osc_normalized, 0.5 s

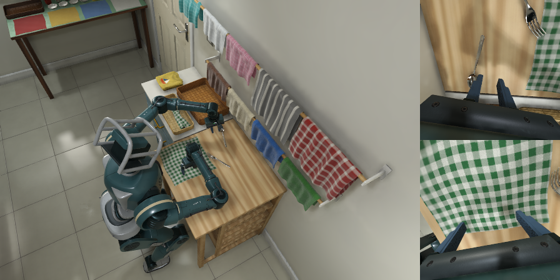R 358 47 32, -2 0 -100, 100 0 -2, 110. L 600 204 81, 14 -4 -99, -95 26 -14, 32. Base. Camera -7 -730 1510, 31 50 -81, 88 -48 3

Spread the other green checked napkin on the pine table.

[-0.012, 0.056, -0.072, 0.000, 0.000, 0.000, -1.00, 0.175, -0.178, -0.111, 0.004, 0.007, -0.125, 0.42, 0.000, 0.000, 0.000]
